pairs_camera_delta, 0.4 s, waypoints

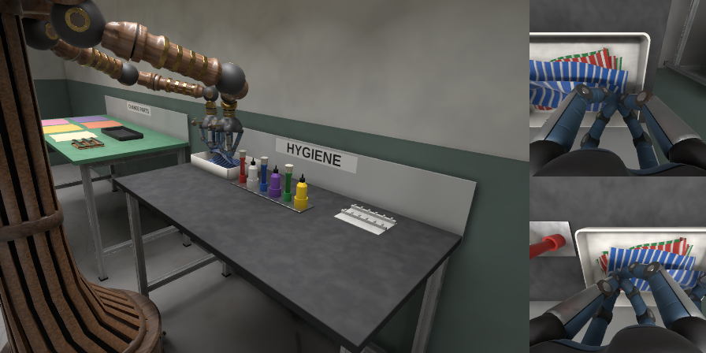R -173 -116 1595, -2 94 33, 2 -33 94, 0, tips 0 0 179, 16 4 174, 4 10 169, -8 9 183. L -283 -157 1750, -2 94 33, -100 -3 1, 0, tips 0 4 175, 12 -1 170, 0 -14 171, -14 -4 176. Base. Camera 529, 2 -94 -33

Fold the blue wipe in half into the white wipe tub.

R: position x=-7 y=+34 z=+7 rotation rx=+0.1 ry=+0.0 rz=+0.1 thumb thumb_x=+0 thumb_y=+32 thumb_z=-23 index index_x=-32 index_y=-5 index_z=-24 middle middle_x=-3 middle_y=-19 middle_z=-14 ring ring_x=+51 ring_y=-9 ring_z=-41 | L: position x=-4 y=+21 z=+6 thumb thumb_x=+0 thumb_y=-23 thumb_z=-18 index index_x=-20 index_y=+1 index_z=-14 middle middle_x=+0 middle_y=+23 middle_z=-16 ring ring_x=+36 ring_y=+4 ring_z=-28 | base forward=+0 left=+0 turn_left=+0.0
